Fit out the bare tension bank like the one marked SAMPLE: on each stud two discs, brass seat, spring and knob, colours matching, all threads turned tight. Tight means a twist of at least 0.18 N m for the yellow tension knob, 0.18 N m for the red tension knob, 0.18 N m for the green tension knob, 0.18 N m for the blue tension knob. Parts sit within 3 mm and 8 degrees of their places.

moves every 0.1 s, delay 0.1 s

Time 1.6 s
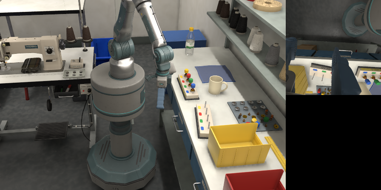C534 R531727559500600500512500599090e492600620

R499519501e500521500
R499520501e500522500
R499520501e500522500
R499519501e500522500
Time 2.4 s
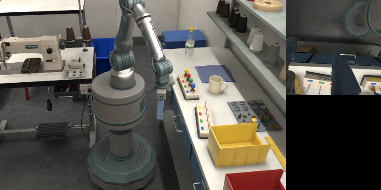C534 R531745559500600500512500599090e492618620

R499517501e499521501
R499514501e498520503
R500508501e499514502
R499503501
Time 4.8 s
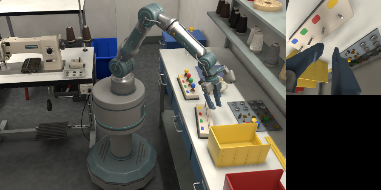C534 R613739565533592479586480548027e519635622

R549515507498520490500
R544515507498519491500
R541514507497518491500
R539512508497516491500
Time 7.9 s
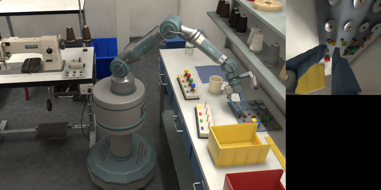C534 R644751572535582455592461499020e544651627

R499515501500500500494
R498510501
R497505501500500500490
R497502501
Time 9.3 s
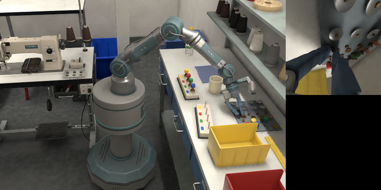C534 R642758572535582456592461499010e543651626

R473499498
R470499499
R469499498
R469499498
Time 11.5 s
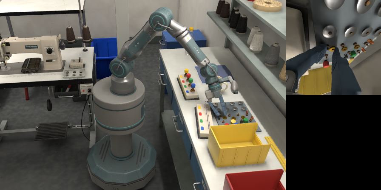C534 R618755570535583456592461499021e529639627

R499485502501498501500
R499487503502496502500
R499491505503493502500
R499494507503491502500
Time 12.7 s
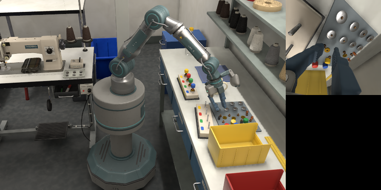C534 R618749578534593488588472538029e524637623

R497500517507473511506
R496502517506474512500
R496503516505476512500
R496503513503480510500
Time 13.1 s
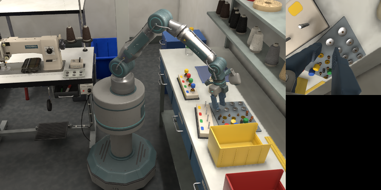C534 R617750585519598506572482567035e530642620

R496503509502485507500
R496503507502490505500
R498503505501493504500
R499503503
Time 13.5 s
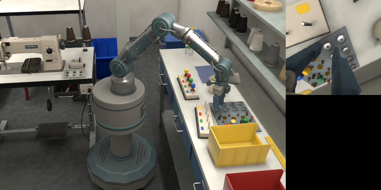C534 R616752588509599511561486578035e534645619

R499503502500499501500
hold
R499500501
hold
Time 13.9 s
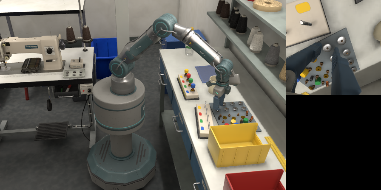C534 R616753588508599511561486578035e534646619

hold
R500499501
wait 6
R499501501500499500500
R499503501
R499505500
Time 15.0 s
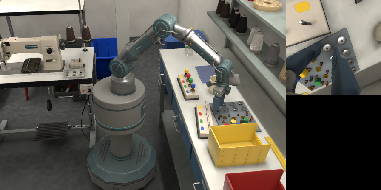C534 R616754588508599511560486579035e535646619

R499505501
R499506501
R499507501
R499507501
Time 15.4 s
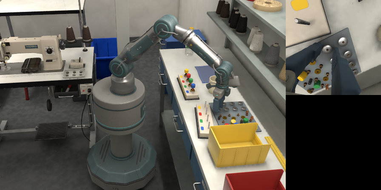C534 R616757588508599511560486579035e536647618

R499505501
R498502500
R498500499
R498499499
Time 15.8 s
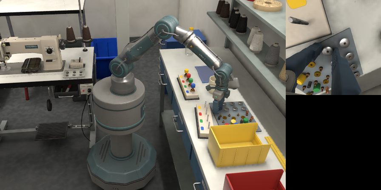C534 R615759588508599511560486579035e536648618

hold
R499499501500500500489
hold
hold
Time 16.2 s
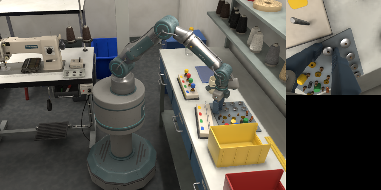C534 R615759588508599511560486579028e536648618

hold
hold
R499498501500500500495
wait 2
R499495501
R499490501
R499482499
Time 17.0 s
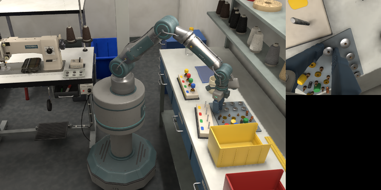C534 R615758588508599511560486579028e536647618

R498477496499501500500
R493474488499502500500
R489475479500503500500
R484475466500504500500
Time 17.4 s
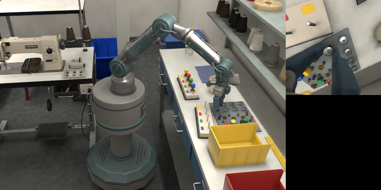C534 R614749584508599510562487578028e532644618

R479477456500505500500
R476479449500506500500
R474482447499507501500
R474486449499507501500
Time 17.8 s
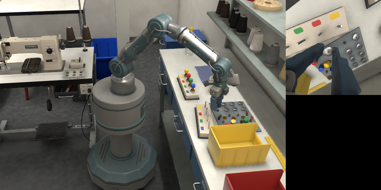C534 R605740565509599511567486573028e526644610

R475490452499506500500
R478495459500505500500
R482498468500505500500
R488502480
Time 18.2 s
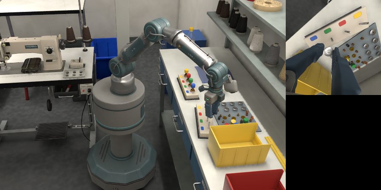C534 R596737545510599510573486566028e523647601

R492503488499502500500
R496503495
R498502498
R499501500
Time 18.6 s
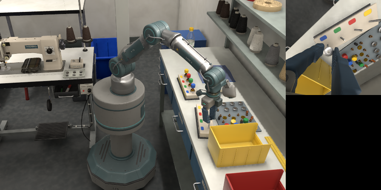C534 R593739540510599509575486565028e523648599

R499500501
hold
R499499501
hold
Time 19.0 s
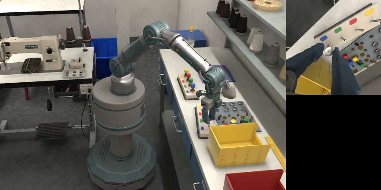C534 R593740540510599509575486565028e523648599

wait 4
R500502501
R501505501
R501507501
R500506501
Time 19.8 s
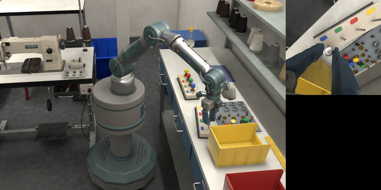C534 R594742540510599509575486565028e524649599

R499505501
R499504501
hold
hold
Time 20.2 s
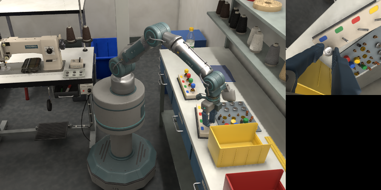C534 R594744540510599509575486565028e524650598

hold
R499502501
R499506501
R499513501
R499516501
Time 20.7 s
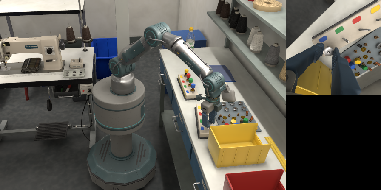C534 R594746540510599509575486565028e524650598

R499515501
R499509501500500500510
R499503501500500500506
hold
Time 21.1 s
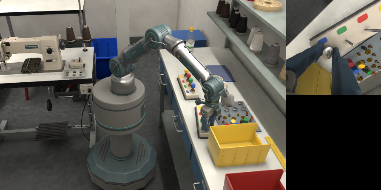C534 R594752540510599509575486565028e525652597

hold
R499499501
R500499502
R501498502
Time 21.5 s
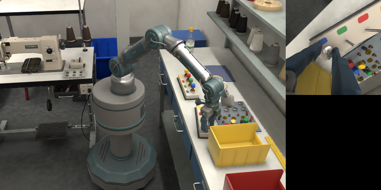C534 R594752540510599509575486565034e525652597

R501498502
hold
hold
R499493501
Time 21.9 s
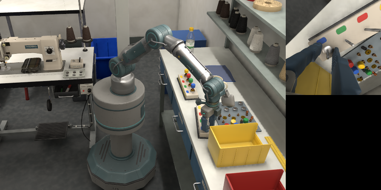C534 R594752540510599509575486565034e526652597

R499486501
R499477501
R499471502
R502472505
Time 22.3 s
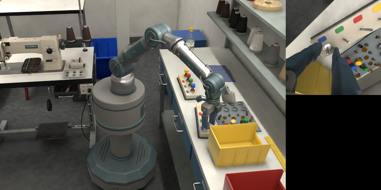C534 R594744541510599509575486565034e524650599

R506476510499499500500
R513485520499497500500
R520492530500496500500
R527500541500495500500
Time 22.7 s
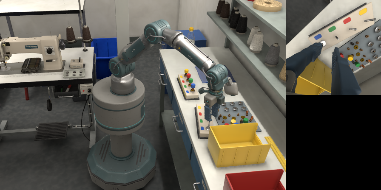C534 R599738548510599509573487567034e525647603

R532505548500494500500
R536510552500494500500
R536513552500494500500
R535516551501494499500
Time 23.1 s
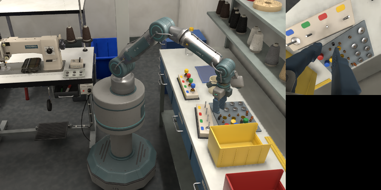C534 R614742569508599509567488573034e533648612

R533516548501494499500
R527516541501495499500
R521514532500496499500
R513512521
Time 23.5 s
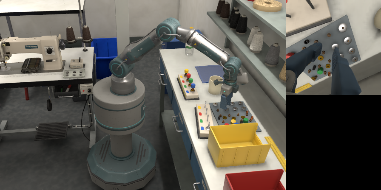C534 R626749586508599510561487578034e540651618

R508509512501499499500
R504506506
R501504503
hold
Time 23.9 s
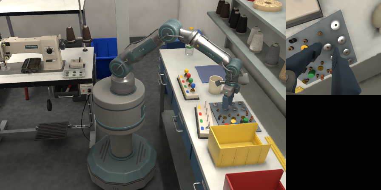C534 R628753589509599511561486578034e542653619

R499500501
hold
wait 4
R499501501
R499503501
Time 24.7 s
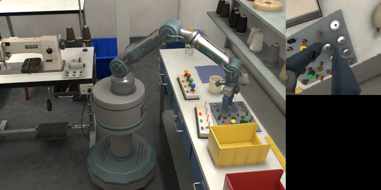C534 R628753589509599511561486578034e542653618

R499505501
R499506501
R499507501
R499507501
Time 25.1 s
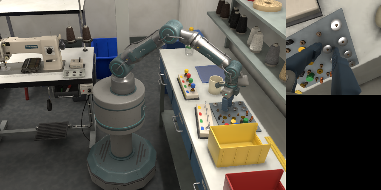C534 R628757589509599511561486578034e543654618

R499506501
R499504501
R499502500
R498500499
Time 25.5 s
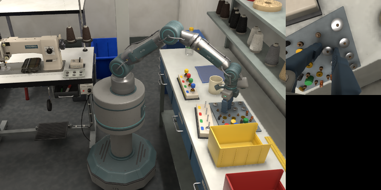C534 R628759589509599511561486578034e544655618

hold
hold
R500499501499499500489
hold
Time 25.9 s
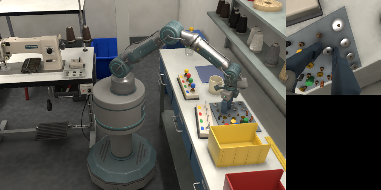C534 R628759589509599511560486579034e544655618

R499499501500500500500
R499498501
hold
hold
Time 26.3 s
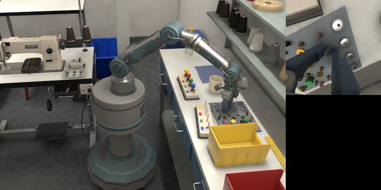C534 R628759589509599511560486579023e544655618

hold
R499495501
R499491501
R499489501
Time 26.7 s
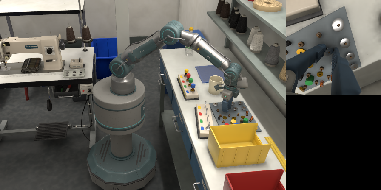C534 R628758589509599511560486579023e543655618

R499489501500500500511
R500489502
R500489503
R500493503
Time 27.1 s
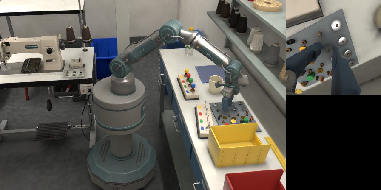C534 R628754589508599511560486579034e542653618

hold
hold
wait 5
R499497501501501502500
R498496501503503504500
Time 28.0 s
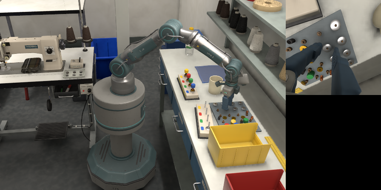C534 R628753589508599511560486579034e543654618

R498495502506506506500
R497494503509507508500
R497496503509507507500
R498498502506505505500
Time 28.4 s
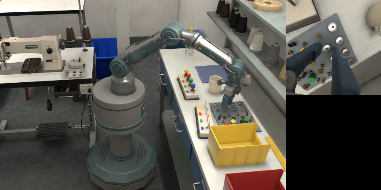C534 R627752590500598520568485572034e546659615

R498499501504503503500
R499500501
R498502501
R499500502500500500500
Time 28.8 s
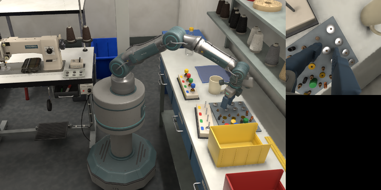C534 R627752590497597525571484568034e547661614

hold
hold
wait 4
R500501501
R500503501
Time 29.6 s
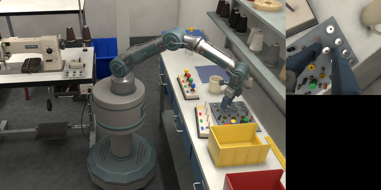C534 R627753590497597526571484568034e547662614

R499505501
R499505501
R499506501
R499507501
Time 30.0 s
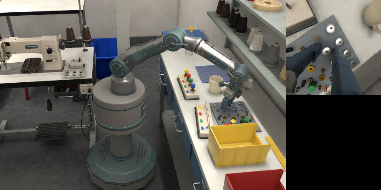C534 R627756590497597526571484568034e548663613

R499507501
R499505501
R498503501
R497501500
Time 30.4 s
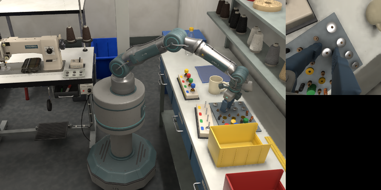C534 R627758590497597526571484568034e549663613

hold
hold
R499498501500500500489
hold
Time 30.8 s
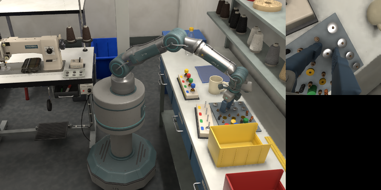C534 R627758590497597526571484568034e548663613

hold
hold
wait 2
R500495501
R499490500
